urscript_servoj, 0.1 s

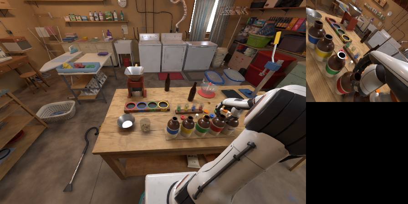R joints 56 16 99 21 75 -120, 469 -366 190, 1 -1 -100, 92 40 0, 30, tips 22 43 176, 34 92 177, 9 95 178, -14 58 83, -30 58 74. Torso joints 573. Base. Camera 25 150 748, 75 -4 -66, -5 -100 0
servoj([0.9806, 0.2873, 1.7276, 0.3603, 1.3093, -2.0944])
rq_move(199)
set_thumb([0.022, 0.043, 0.176])
set_index([0.034, 0.092, 0.177])
set_middle([0.009, 0.095, 0.178])
set_ring([-0.014, 0.058, 0.083])
set_little([-0.030, 0.058, 0.074])
set_torso([0.573])
set_base([0.000, 0.000, 0.0000])

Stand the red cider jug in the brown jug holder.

servoj([0.9806, 0.2864, 1.7267, 0.3582, 1.3098, -2.0921])
rq_move(228)
set_thumb([0.023, 0.067, 0.169])
set_index([0.032, 0.080, 0.174])
set_middle([0.008, 0.080, 0.172])
set_ring([-0.015, 0.059, 0.080])
set_little([-0.030, 0.059, 0.072])
